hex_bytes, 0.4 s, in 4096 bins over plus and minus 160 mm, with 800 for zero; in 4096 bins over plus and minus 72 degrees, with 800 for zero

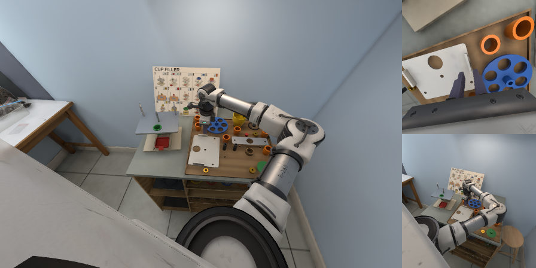R 24 527 508, -1 100 0, 17 0 99, 20. Base. Camera 1400, 0 74 67, 100 0 0

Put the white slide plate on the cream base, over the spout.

7F08058D08038017D9D16800800800
